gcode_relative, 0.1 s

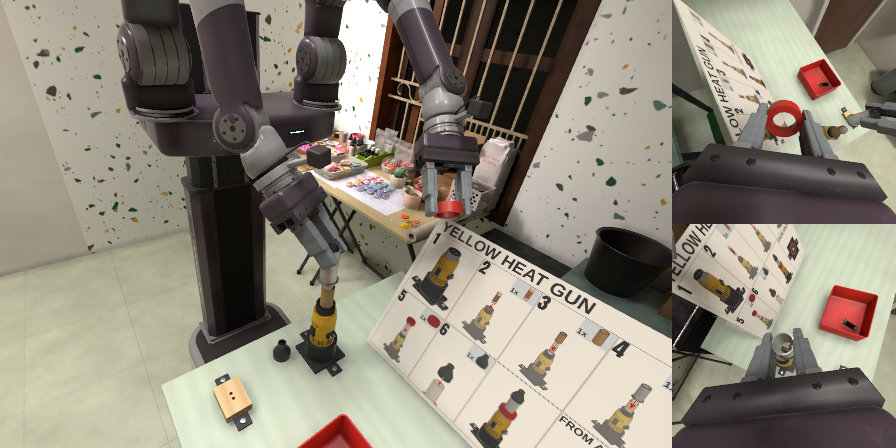R 504 -76 1060, 59 35 -73, 52 -85 1, 27. L 564 108 1123, 59 -40 -70, -56 -83 0, 45. Base. Camera 817 -342 1363, -65 55 -52, 60 80 10

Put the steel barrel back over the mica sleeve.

T1 G91 G1 X-3.6 Y4.4 Z-3.8 A0.0 B0.0 C0.0 S0.0
T2 G91 G1 X0.0 Y0.0 Z0.0 A0.0 B0.0 C0.0 S35.0
